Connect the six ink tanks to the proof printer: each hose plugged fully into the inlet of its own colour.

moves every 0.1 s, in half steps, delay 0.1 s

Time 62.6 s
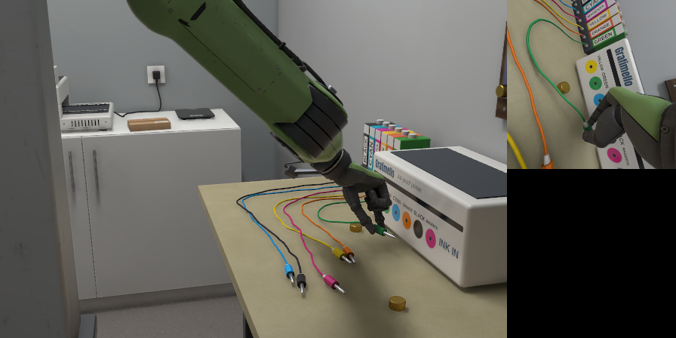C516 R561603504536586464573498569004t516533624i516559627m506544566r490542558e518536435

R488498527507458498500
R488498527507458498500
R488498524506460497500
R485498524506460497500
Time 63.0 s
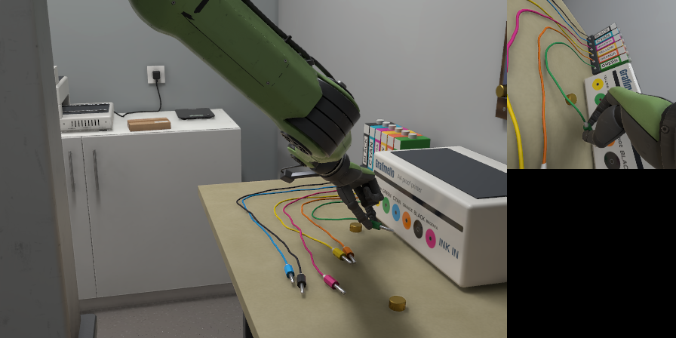C516 R559602510545587480550495587004t516533624i516559627m506544566r490542558e521534430

R485496524507460498500
R486496523507460498500
R488496522506460497500
R489496520506460497500
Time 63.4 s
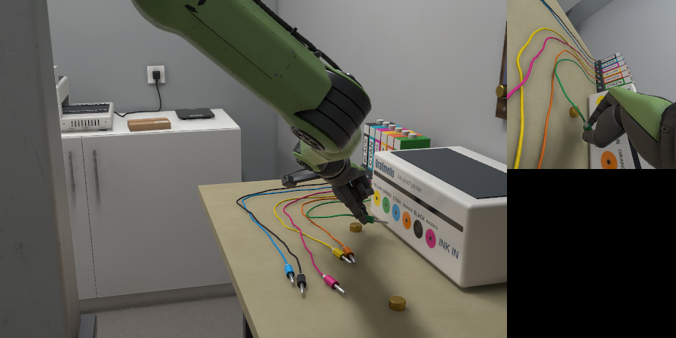C516 R556602516550586497523490597004t516533624i516559627m506544566r490542558e524531427

R492494520507460496500
R495492517507460496500
R499490516508460494500
R503490514508460494500
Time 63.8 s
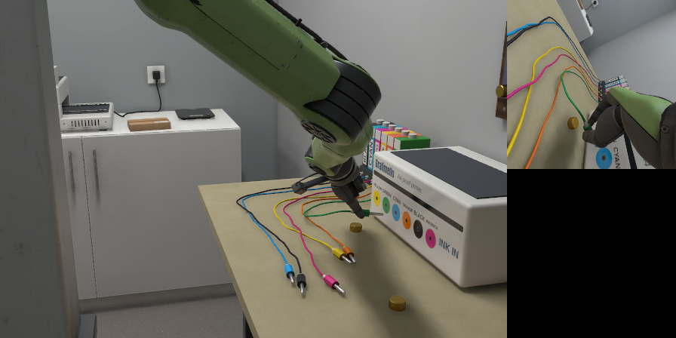C516 R555600521552584516494485599004t516533624i516559627m506544566r490542558e527528425

R507492513508466494500t500508498r500500501
R507494510508472494500
R506500505507480496500
R504504501
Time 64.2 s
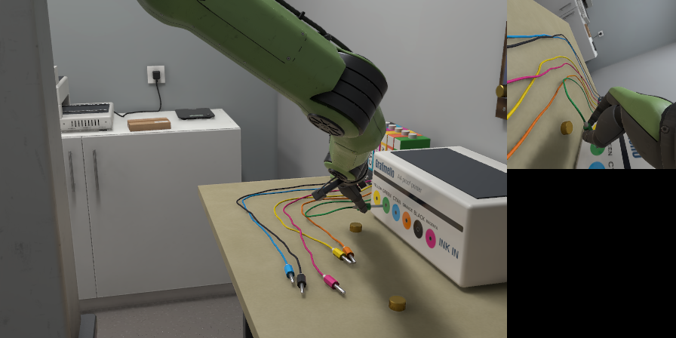C516 R556599524550581532471480594004t516533624i516559627m506544566r490542559e529526425

R501504501
R501502501501500499500
hold
hold
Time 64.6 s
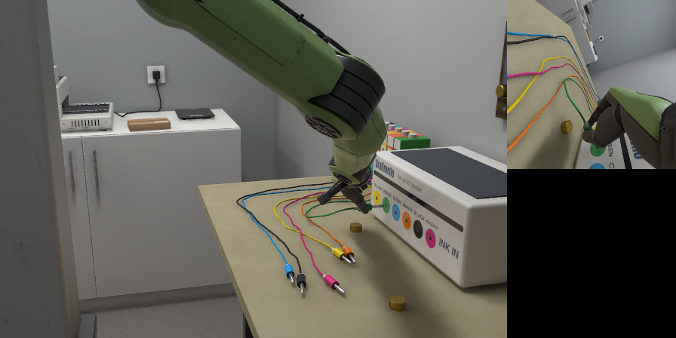C516 R557599524550580534469480593004t516533624i516559627m506544566r490542559e528527425

R499498499500500500500
hold
hold
R501500501503498503500
R504498501504496504500
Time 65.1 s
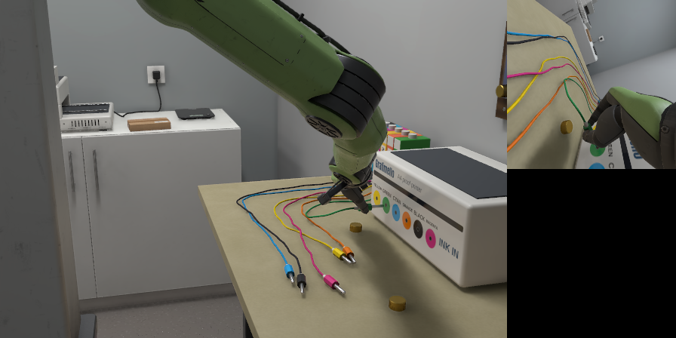C516 R557599524550580534469480593004t516533624i516559627m506544566r490542559e528526425

R507498501504496504500
R510498501504496501500
R510500501504498501500
R510500501
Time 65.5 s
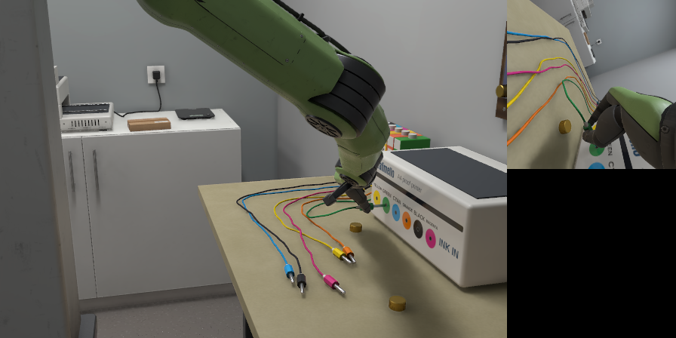C516 R558599524547580538467476591004t516533624i516559627m506544566r490542559e528526425

R507500501
R504500501501500501500
hold
R501500501
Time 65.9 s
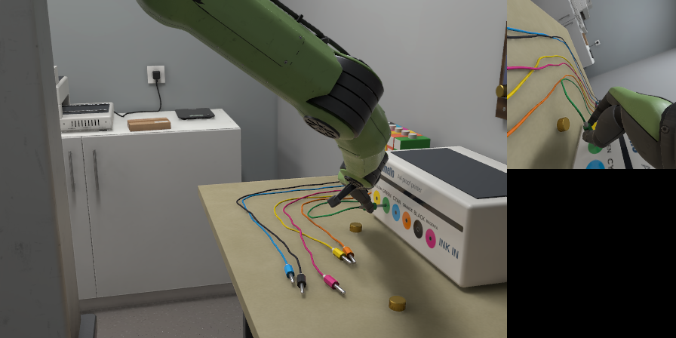C516 R560599525546580539467474591004t516533624i516559627m506544566r490542559e528527426

hold
hold
R501498501499500499500t500509498i502489497m500500501
R504498501499502499500t501514496i503485495m501500500r500500499
R508498500t501517494i503482493m500500499r500500498
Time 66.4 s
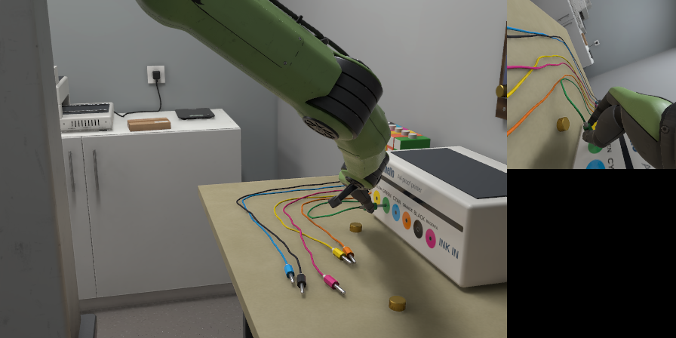C516 R560599525546579539467474591004t516533625i516559627m506544566r490542559e527527426

R514500500500502500500t501518494m500501498r500501498
R517500500501502499500t501519494i502482494m500501498r500501498
R521500501503502500500t501520493i503480493m500500498
R524500501504502501500t501523492i504477491
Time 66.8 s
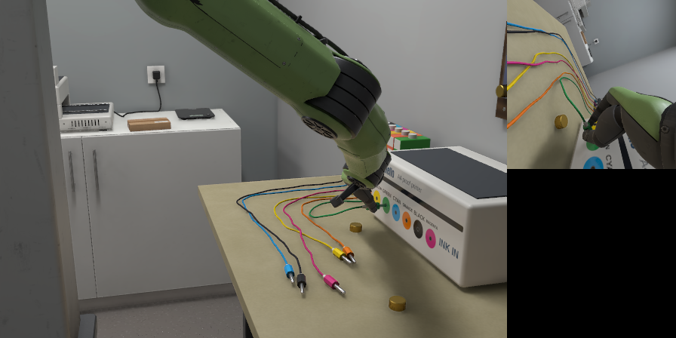C516 R562599525547579539468474591003t516533624i516558626m507545564r490543557e527527427

R525500499504500501500t502525490i505473488m500500499
R530500498506500500500t502528488i506470486
R534502496506502500500t500531486i505467483
R535504498506502500500t499534484i506464481
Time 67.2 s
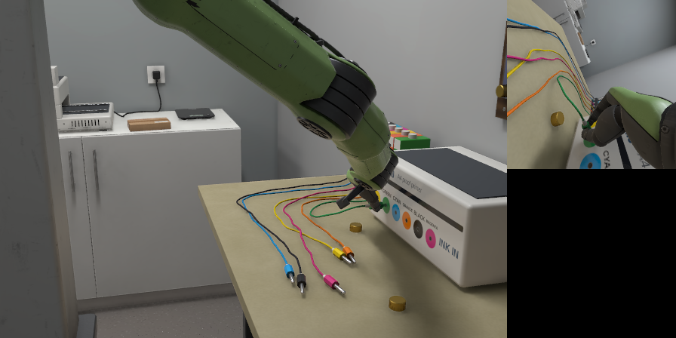C516 R564598525546578543468470590002t520534624i517558627m507545563r490543556e526528429

R533504501504502498500t498532485i507464480
R523504499
hold
hold
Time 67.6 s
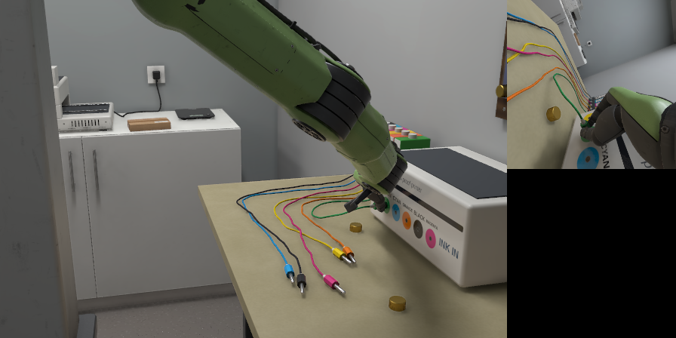C516 R567598526545577545468466589001t522535624i516557626m507545563r490543556e525529431

R513502498
R507502498500500500500
R500502500
R497502500499500501500e503498497
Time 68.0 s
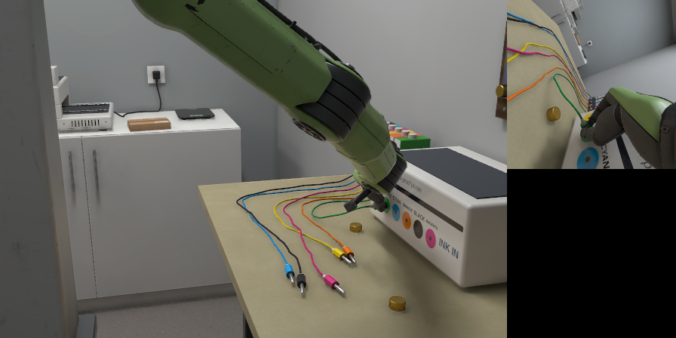C516 R567598526545577545468466589001t522535624i516557626m507545563r490543556e525529430

R496500499497498500500
R494500497
R494500497
Rt500530486i507467483
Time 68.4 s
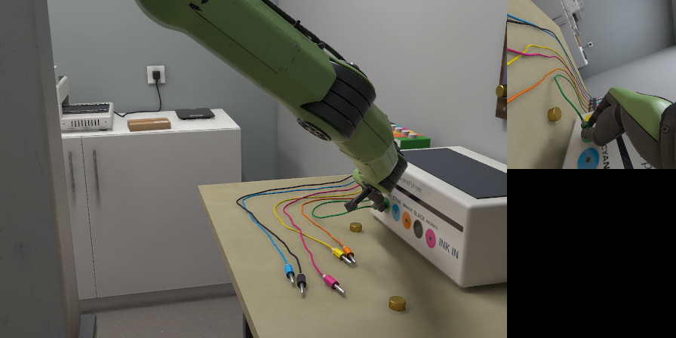C516 R567598525545577545467467589001t520535624i516557626m507545563r490543556e526528429

Rt501533484i508465480
hold
Rt500525489i505472487
R496500499t500509497i502490497
R497500500t500499500i500501500
Rt500498500i500502500
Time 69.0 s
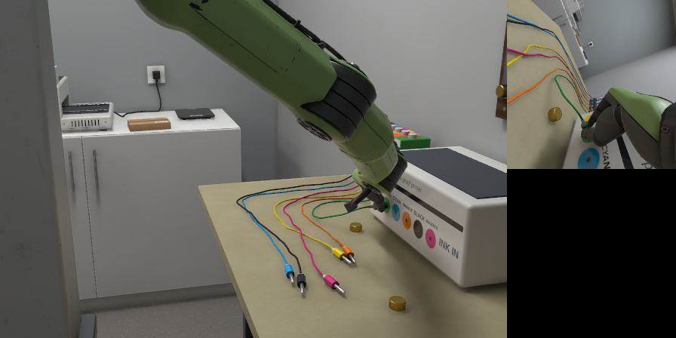C516 R567598525545577545467467589003t520534624i516558627m507545563r490543556e526528429

R496500502t500497500i500503500
R494500500t500497500i499503500
R493498499499498501500t498490500i499510499m500498503r500498504
R494490497499496501500t496491500i499508499m500499504r500497506
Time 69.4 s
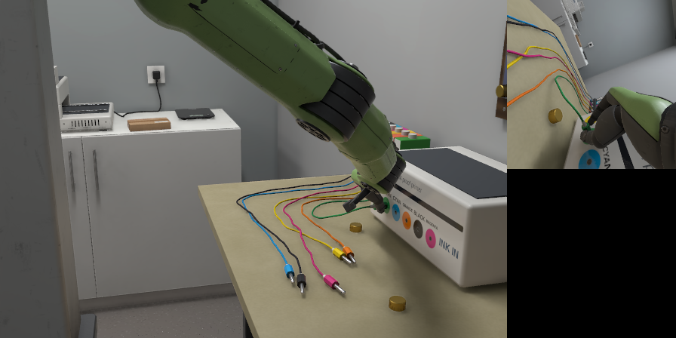C516 R566599526544577545467467588009t520530625i515562627m507545563r490543556e526529429

R491480497497494503500t496496500m499499508r500497507
R487470496496494504500r500499506
R483466495492496506500t499502500i500500499m500500503
R486474495487508505500i500499500m500500502
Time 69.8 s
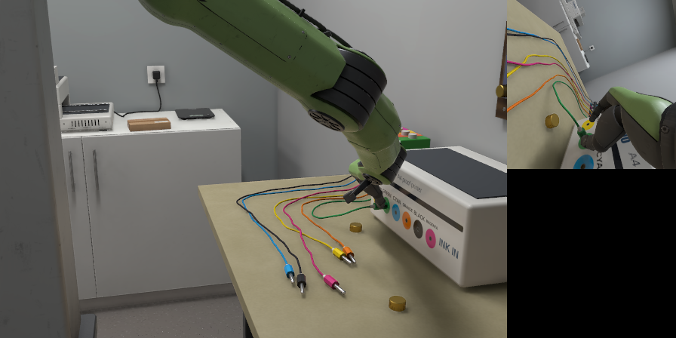C516 R564594525541579545464469588017t516524625i515570626m506543571r490540564e529525427

R490484493484518502500i500499500m500500502r500500501
R493492490484528499500
R495496485486534498500m500500502
R499500477487538499500m500500502
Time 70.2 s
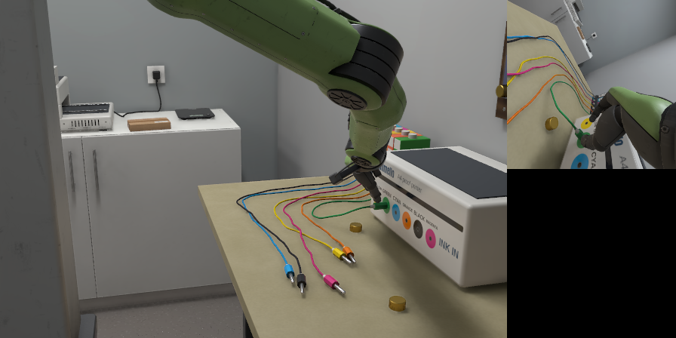C516 R562592523545584530478478595016t516525625i515569626m506543572r490540566e534517425

R501502470489538497500
R500504465490538496500
R499504463491540495500
R500506459491540495500
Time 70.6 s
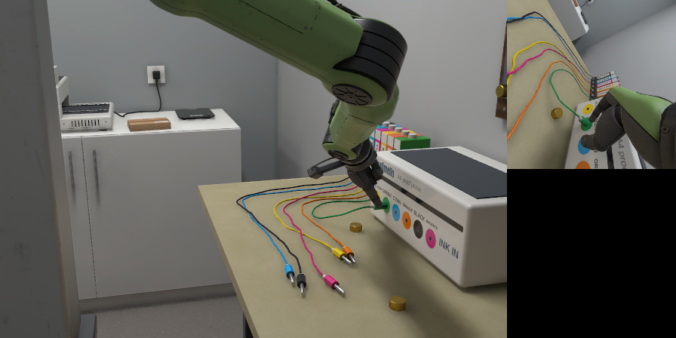C516 R562592516552585510504485599016t516525625i515569626m506543574r490540566e535516424

R502506455491540495500
R503504453491538495500
R503504450493538496500
R501504449493540496500
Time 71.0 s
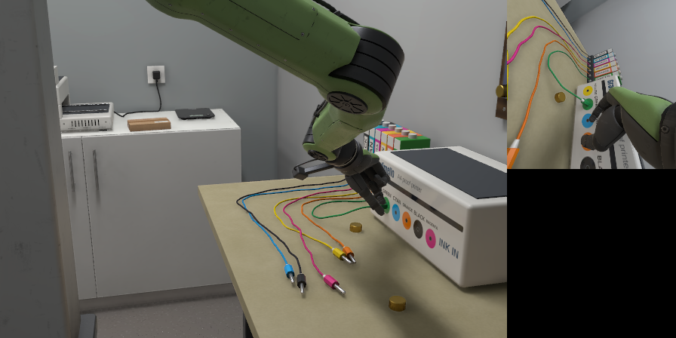C516 R563593506556583491530490595016t516525625i515569626m506543574r490540566e533518423

R500506448491540495500
R497504448491540495500
R497504445494540495500
R497504445494540495500
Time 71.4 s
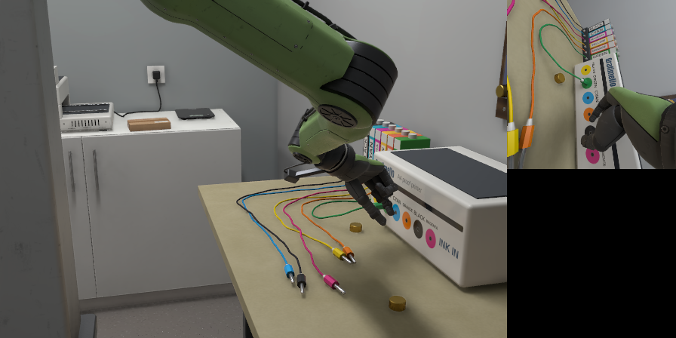C516 R563594495553580471556493583016t516525625i515569626m506543574r490540566e531522422

R496506444491538495500
R496508444491538495500
R494512442493540496500
R491514442493540496500
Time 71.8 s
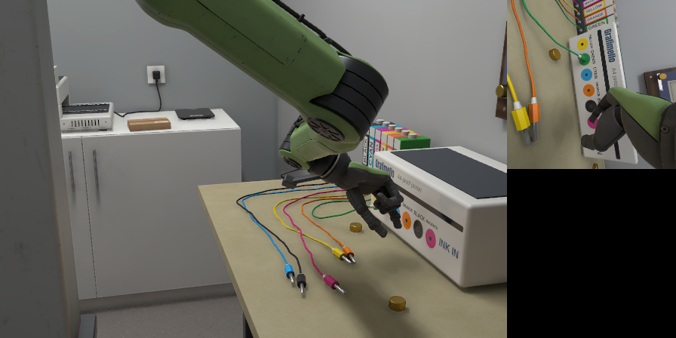C516 R562595482546576454576494565016t516525625i515569626m506543574r490540566e528527421

R491516442493540496500
R491520445493536496500
R492524451494530497500
R492522465496520499500
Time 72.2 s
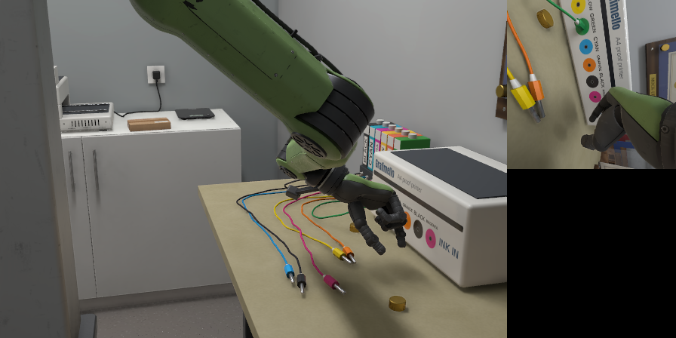C516 R559599470533573440590494543016t516525625i515569626m506543574r490540566e524532421

R497516480499512499500
R498510493
R500504497500502500500
hold
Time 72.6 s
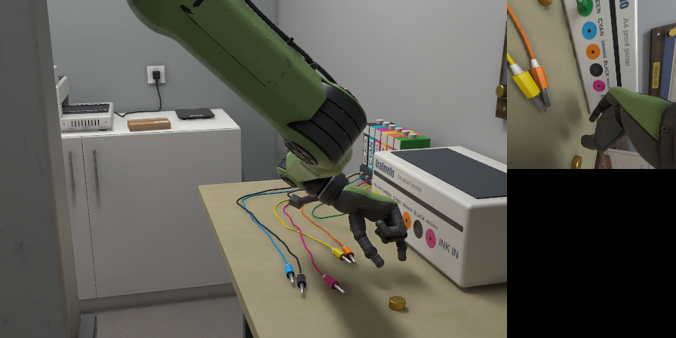C516 R559602466529572437593494536016t516525625i515569626m506543574r490540566e522535421

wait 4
R500500503
hold
hold
hold
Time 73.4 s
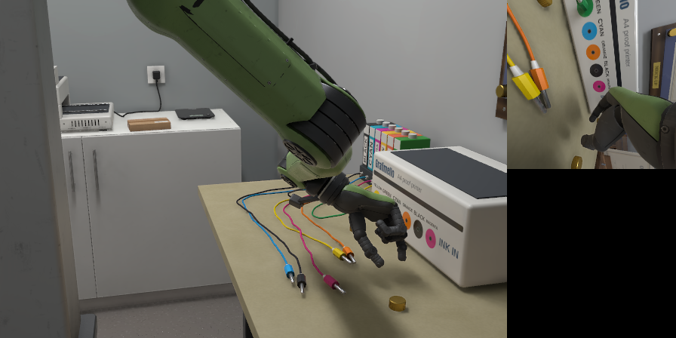C516 R559602467528572437593494536016t516525625i515569626m506543574r490540566e522535422

B500500501
B500500511
B500500528
R499498501 B500500548
R497498503 B500500559
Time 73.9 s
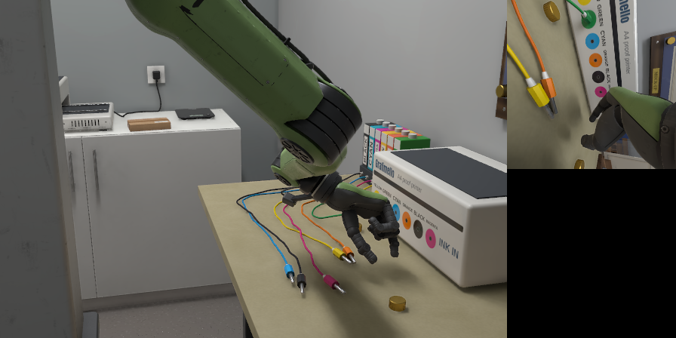C516 R555602473531572438592495540016t516525625i515569626m506543574r490540566e521535425

R497498503500498500500 B500500559
B500500549
R502500499500500500500 B501500531
hold
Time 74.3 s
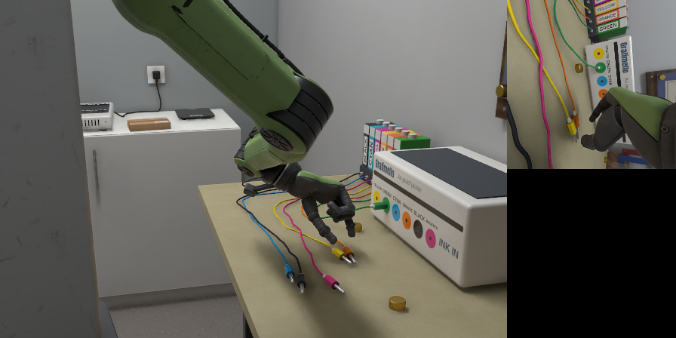C516 R540602493541572444584495554016t516525625i515569626m506543574r490540566e514535440

R502500496
R501500497
hold
hold
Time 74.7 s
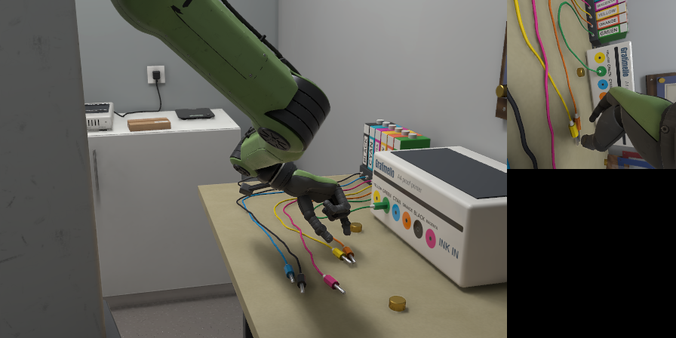C516 R540602494541572444584494555016t516525625i515569626m506543574r490540566e513535442

R497508499499502503500
R493518497
R491526497499504506500
R491530497500504507500
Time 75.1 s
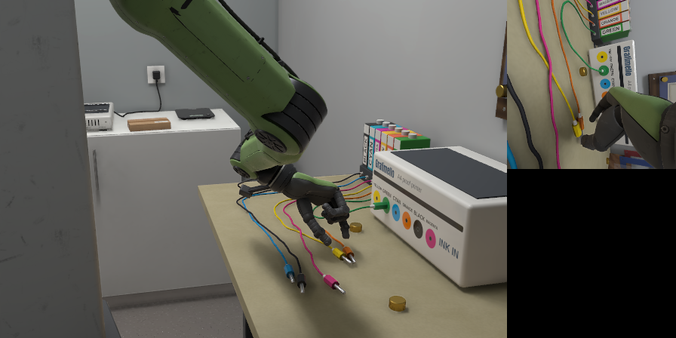C516 R539605494539573444584496554016t516525625i515569626m506543574r490540566e512536442

R493526497
R499516498502502503500t499497500i500502500
R502508499
R506502501500500500500
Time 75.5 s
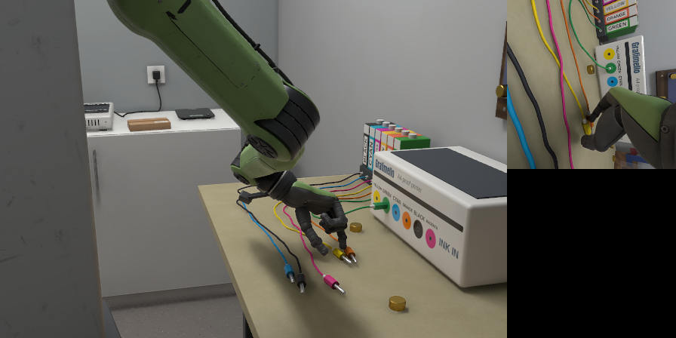C516 R538609493536574443586498552018t515524625i515570626m506543574r490540566e510538442

R508500502i500502500
R511500502
R513500501i500501500
R513498501501500497500
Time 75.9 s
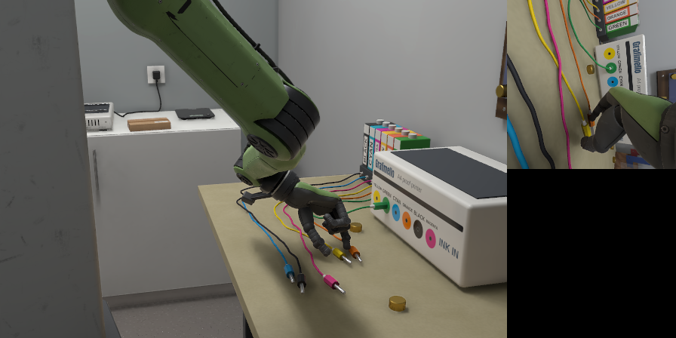C516 R540609493536574443585498552020t515522625i515571626m506543574r490540566e510538443

R507494500
R502492499t500502500i500499500
R496488498499500498500t500506499i500495499
R492488496t501511498i501490498m500500497r500501498
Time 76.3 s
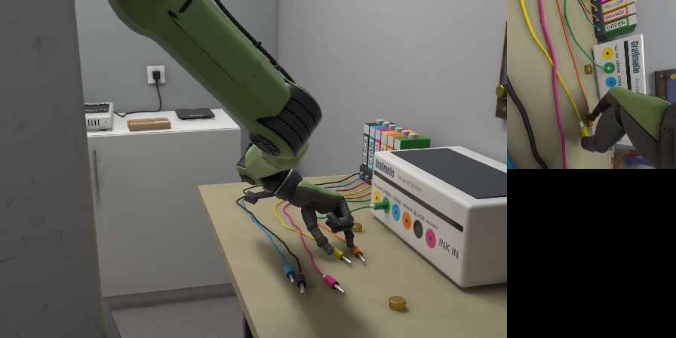C516 R541608493537574443585497552019t515523625i515571626m506543574r490540566e510537443

R492492496499500498500t500503500i500497500m500501500r500501500
Rt500505499i500495499m500500499r500500499
Rt499495501i499504501m500500502r500500502
hold
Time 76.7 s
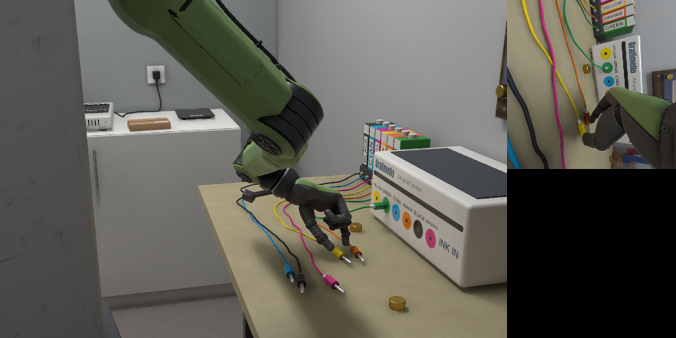C516 R540607493538573443585497552010t515530624i516565625m506543573r490541565e511537442

Rt500496501r500500501
hold
Rt500501500i500499500
R500504500t501506499i501495499m500500499r500500499
R501510502499500503500t500502500i500498500m500501500r500499500
R501518502501500504500t500505499i500497499r500500499
